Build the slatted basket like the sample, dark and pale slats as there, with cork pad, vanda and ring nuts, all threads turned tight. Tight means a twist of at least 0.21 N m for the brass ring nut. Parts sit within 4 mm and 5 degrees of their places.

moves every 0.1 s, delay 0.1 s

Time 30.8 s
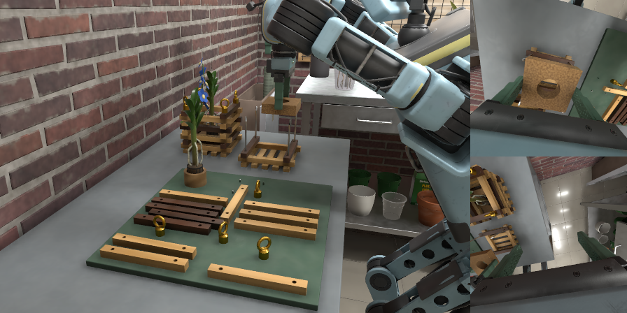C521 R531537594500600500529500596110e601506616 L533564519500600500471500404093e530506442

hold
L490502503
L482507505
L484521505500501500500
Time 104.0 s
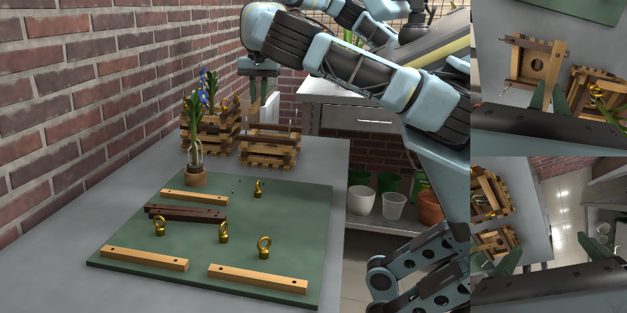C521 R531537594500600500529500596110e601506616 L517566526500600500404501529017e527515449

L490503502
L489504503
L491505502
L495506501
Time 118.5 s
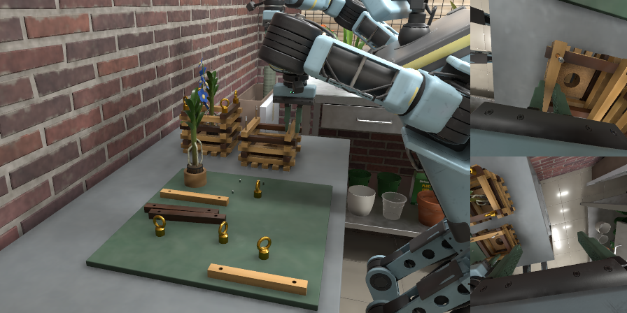C521 R531537594500600500529500596110e601506616 L541583518500600500404500529017e525516443

hold
L500500500
L500498500
L500490500
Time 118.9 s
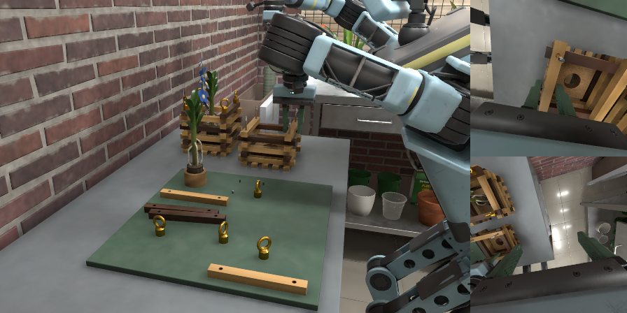C521 R531537594500600500529500596110e601506616 L541584518500600500404500529029e525516444

L499479499500501500500
L497465494500504500500
L492458485500508500500
L483468470500516500500
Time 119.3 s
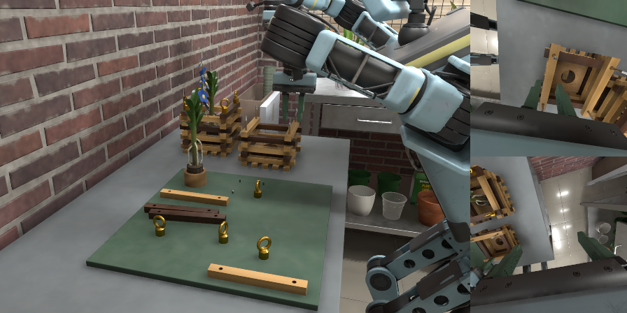C521 R531537594500600500529500596110e601506616 L540573516500600500406500533029e526513442

L476485457500524500500e498503454
L472501451500527499500
L472511451500528499500
L472515451500529500500
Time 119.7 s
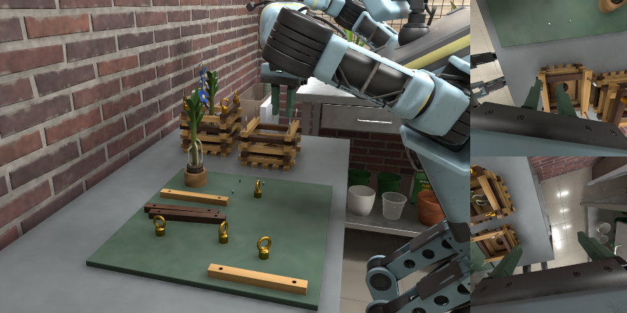C521 R531537594500600500529500596110e601506616 L529568498500600500423500563029e526513423

L472515451499528500500e505521453
L472516451499528500500e509519455
L472516451499528500497e512518457
L470515452500528500500
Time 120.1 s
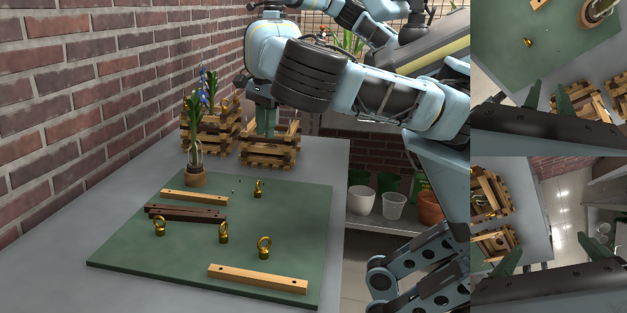C521 R531537594500600500529500596110e601506616 L518574479500600500451500587029e528524402

L467515454500529500500
L461515460500529500500
L457515466499529501500
L456516472499527501500e501508496
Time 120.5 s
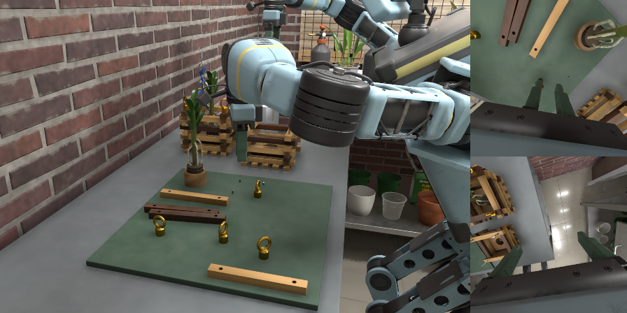C521 R531537594500600500529500596110e601506616 L504580459501600501492499600026e533532388

L460516478500524500500e498507501
L472517486500516500500e498508501
L487518494500507501500e498506502
L496511500500503501500
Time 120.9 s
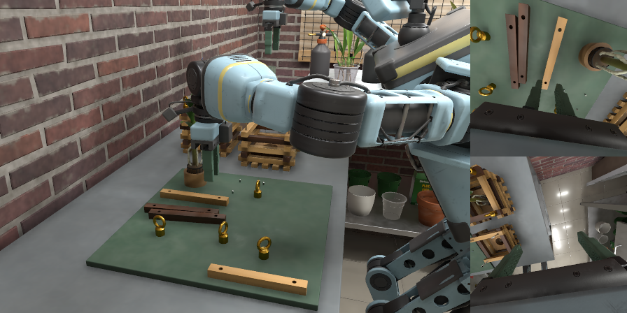C521 R531537594500600500529500596110e601506616 L487589449501600500527500596026e533536387

hold
L500500501
hold
L500501500
L500507500
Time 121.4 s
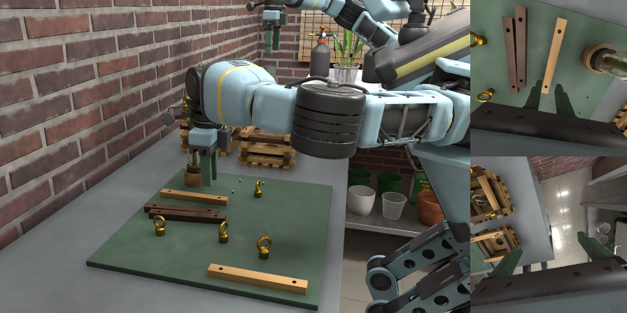C521 R531537594500600500529500596110e601506616 L486591449500600500528500596026e533537387

L500513499500499500500
L500519498
L500521499
L500518499
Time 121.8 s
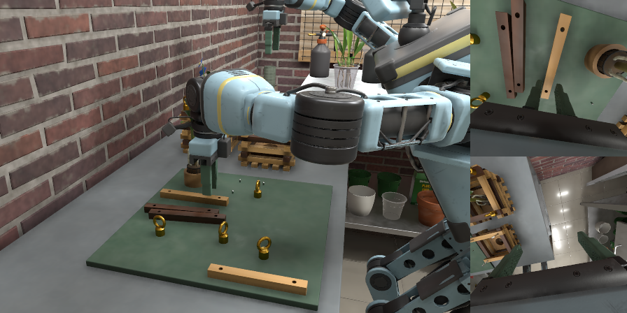C521 R531537594500600500529500596110e601506616 L486597448500600500527500596026e533539387

L500514500
L500508500
hold
hold
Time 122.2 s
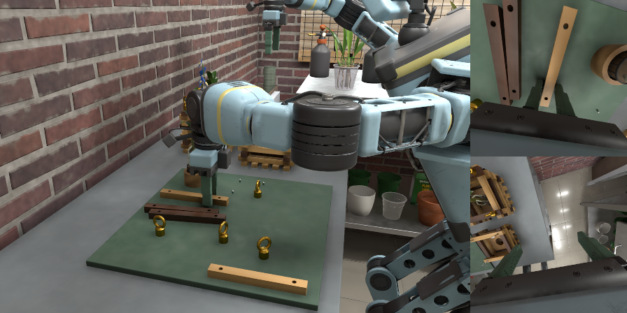C521 R531537594500600500529500596110e601506616 L486602448500600500527500596026e533541387

L500500500500500500474
hold
hold
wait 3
L500490500
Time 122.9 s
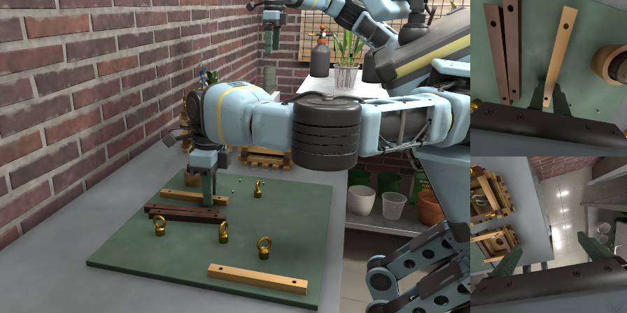C521 R531537594500600500529500596110e601506616 L486602448500600500527500596017e533541387

L501478500
L507466500
L515461500
L529465501e510485489
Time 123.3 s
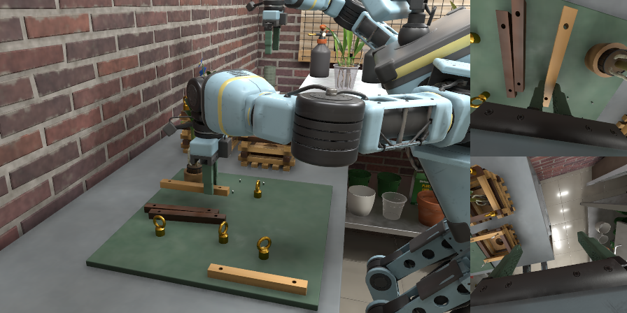C521 R531537594500600500529500596110e601506616 L487594448500600500527500596017e533539386

L543473502e512486487
L550481508
L550486518
L541487532
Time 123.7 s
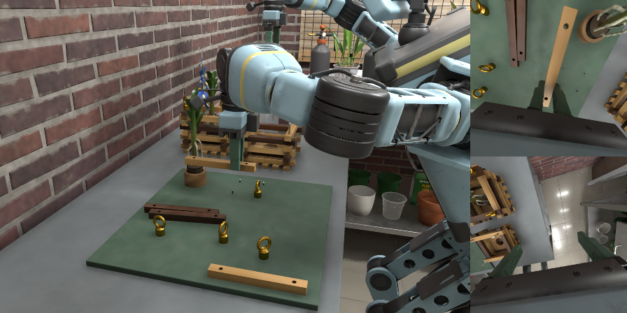C521 R531537594500600500529500596110e601506616 L504581450499600500527500596017e538533381

L531486544
L525486551500501499500e479481540
L520487553500501500500
L518486554
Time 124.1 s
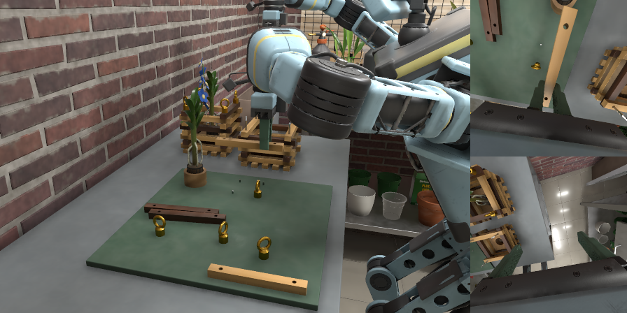C521 R531537594501600500529500596110e601506616 L519575467500600500528500596017e532528391

L518486554
L517487550e490484548
L515488545e494486543
L512491535e497490534
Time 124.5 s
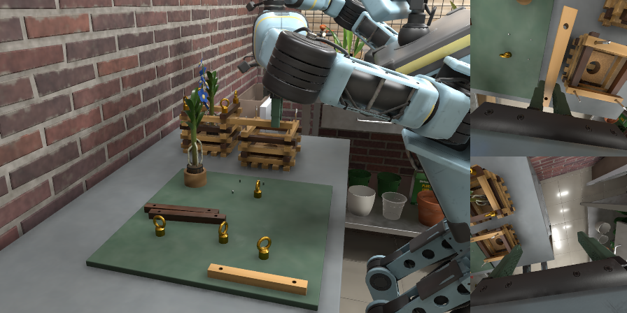C521 R531537594500600500529500596110e601506616 L527569490500600499528501596017e525521413

L508494523e499493523
L504497511
hold
hold
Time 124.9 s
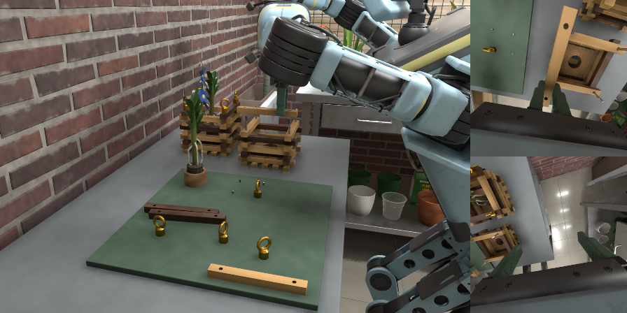C521 R531537594500600500529500596110e601506616 L531566501500600500528500596017e524517424

hold
hold
L501502504
L502504509
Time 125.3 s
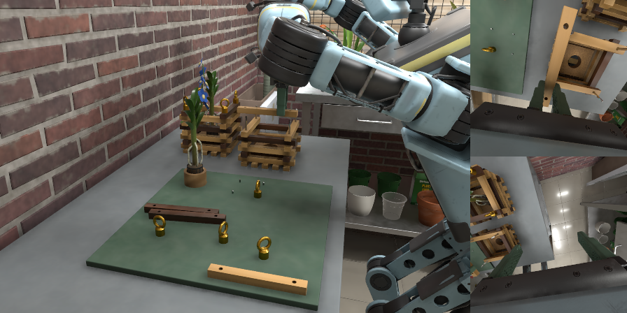C521 R531537594500600500529500596110e601506616 L531566501500600500528500596017e524517424

L502504511
L502504509
L502506505
L501507502
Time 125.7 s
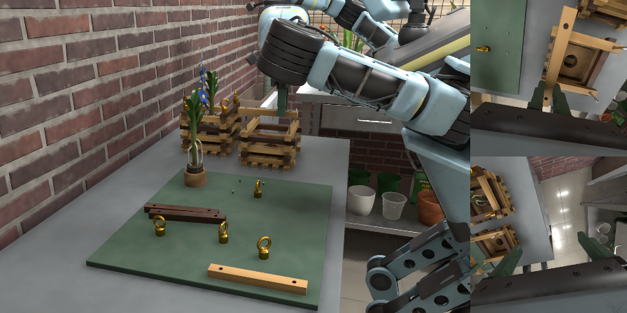C521 R531537594500600500529500596110e601506616 L532568505500600500528500596017e524518428

L499505500
hold
L499501499
L501501499
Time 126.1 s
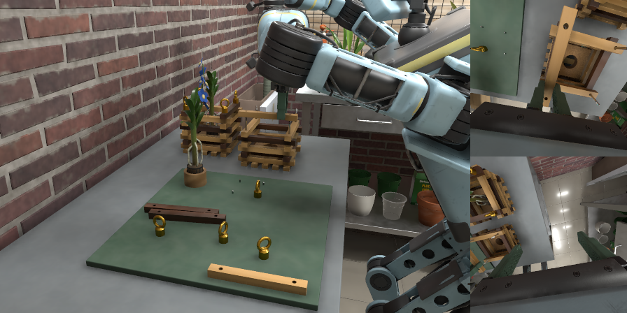C521 R531537594500600500529500596110e601506616 L532570505500600500528500596017e523519429

L502501499
L502501501
L501502502
L500503502
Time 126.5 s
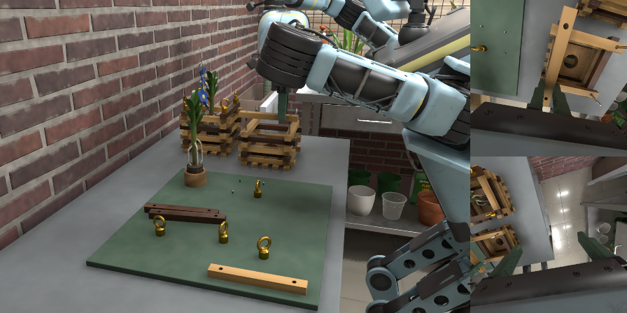C521 R531537594500600500529500596110e601506616 L532570505500600500528500596017e523519429

L499502501
L499502500
hold
hold
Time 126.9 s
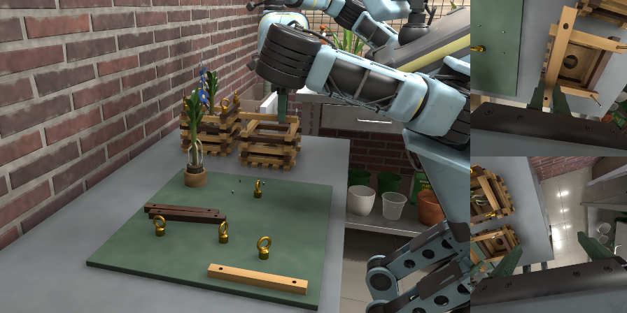C521 R531537594500600500529500596110e601506616 L532571506500600500528500596017e523520429

hold
L500509499
L500518499
L500521500
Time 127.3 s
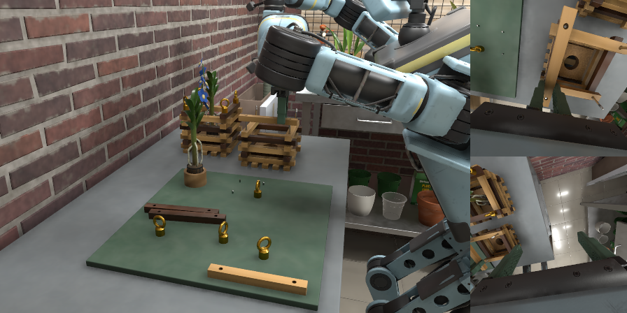C521 R531537594500600500529500596110e601506616 L532574505500600500528500596017e523521429

L500517500
L500509500
hold
hold
